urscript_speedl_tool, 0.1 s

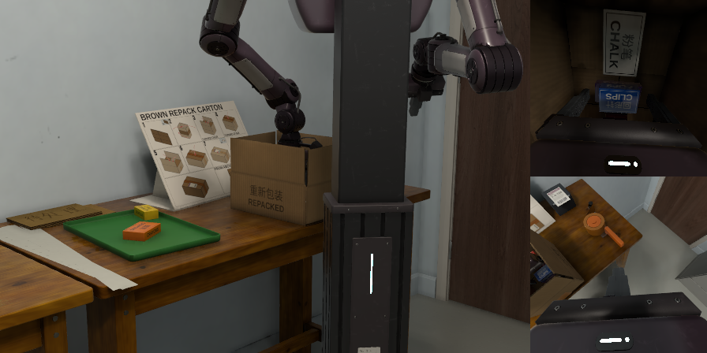R 400 236 1945, -4 79 62, 99 -6 13, 0. L 68 474 1969, 0 100 0, -67 0 -74, 104. Base. Camera 520, 0 21 98, 100 0 0

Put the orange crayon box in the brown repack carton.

speedl(in_tool([0.000, 0.000, 0.000, 0.00, 0.00, 0.00]), a=5) # right
rq_move(255) # right
speedl(in_tool([0.000, 0.000, 0.000, 0.00, 0.00, 0.00]), a=5) # left
rq_move(0) # left
set_base([0.000, 0.000, 0.00])
